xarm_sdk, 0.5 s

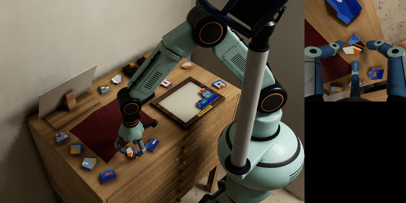R 269 399 43, -1 -1 -100, -52 85 0, 53, tips 0 -35 147, 30 17 146, -30 17 147. Base. Camera -338 895 1027, 52 -51 -69, -70 -71 0
arm.set_servo_cartesian([268.8, 399.2, 43.2, -179.8, -0.5, -148.4])
arm.set_gripper_position(317)
arm.move_thumb(0.0, -34.7, 146.6)
arm.move_index(30.0, 17.0, 146.4)
arm.move_middle(-29.6, 17.3, 146.5)
base.move(0.0, 0.0, 0.0)

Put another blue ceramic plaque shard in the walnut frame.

arm.set_servo_cartesian([268.6, 398.6, 30.8, -180.0, -0.3, -148.4])
arm.set_gripper_position(319)
arm.move_thumb(0.0, -34.2, 146.7)
arm.move_index(30.3, 17.2, 146.4)
arm.move_middle(-29.4, 17.1, 146.4)
base.move(-0.1, -0.1, 0.0)
